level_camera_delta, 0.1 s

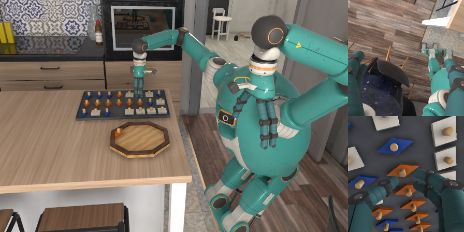R -150 634 1389, -1 100 -5, -9 -5 -99, 23, tips 0 -20 145, 12 19 147, -12 19 147. L 207 381 652, 0 100 0, -34 0 94, 126, tips 0 75 145, 12 -74 147, -12 -74 147. Base. Camera 702, 2 48 88, 100 -3 0

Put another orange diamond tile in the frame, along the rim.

R500507507500500500501t500499500i500501499m500500500 L500500500 B500500500
